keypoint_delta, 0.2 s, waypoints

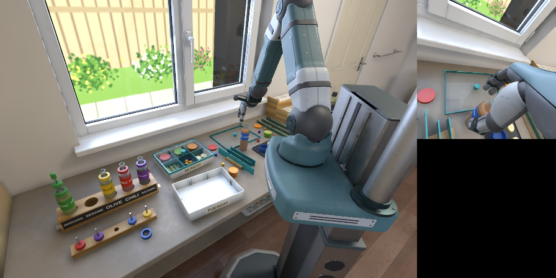R 179 506 1027, -19 98 1, 10 0 100, 61, tips 15 9 124, 21 85 126, 4 85 125. Base. Camera 1518, 1 53 85, 100 -2 0

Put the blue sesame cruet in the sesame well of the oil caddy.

R558512535490500503510500509t500499500i500500500m500500500 B500500500
